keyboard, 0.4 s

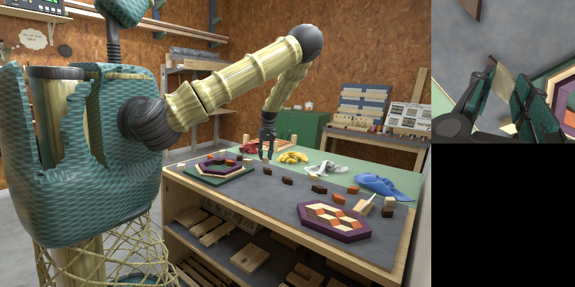R 280 390 1204, 1 100 -1, -100 1 0, 34. Base. Camera 508, 1 27 96, 100 -4 0

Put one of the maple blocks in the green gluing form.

> a95 w2 e26 x6
